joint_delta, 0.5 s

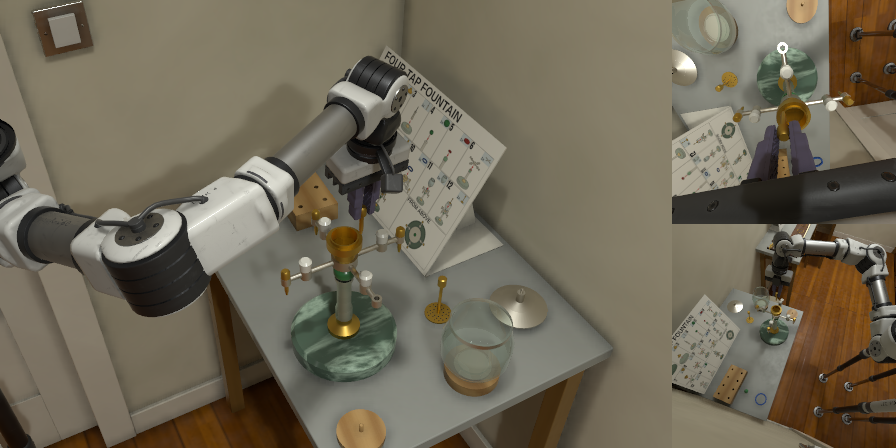R joints 73 107 -84 95 -67 91 113, 717 -182 336, 0 12 -99, -100 0 0, 14. Torso joints 674. Base. Camera 251 -873 1063, 38 63 -67, 85 -52 0

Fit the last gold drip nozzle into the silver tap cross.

R560459462500457477426486
